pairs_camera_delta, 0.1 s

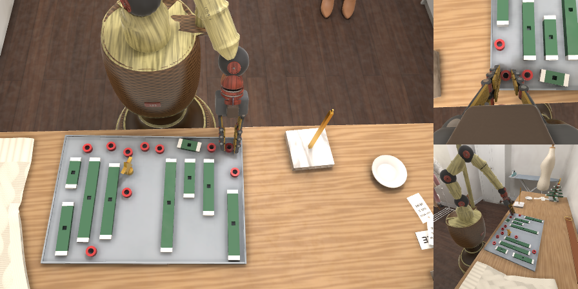R 39 -1 1158, -2 79 61, -100 2 -5, 26. Base. Camera 1080, 4 -43 -90

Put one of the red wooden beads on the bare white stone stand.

position x=+1 y=-4 z=-9 rotation rx=+0.0 ry=+0.0 rz=+0.0 grip=-26 | base forward=+0 left=+0 turn_left=+0.0
